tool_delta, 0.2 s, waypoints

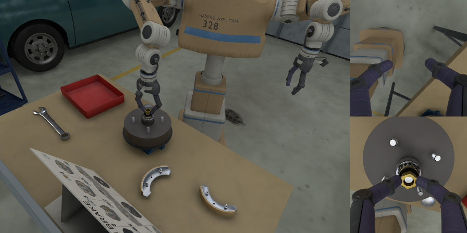R -61 578 701, 0 100 0, -93 0 38, 19, tips 0 -18 145, 0 17 146. L 536 487 802, 0 100 0, -5 0 -100, 50, tips 0 34 145, 0 -33 146. Base. Camera 744, 5 65 76, 100 -8 0

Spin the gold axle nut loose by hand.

R500500499500500446485t500513495i500482493 L500500500t500501500i500500500
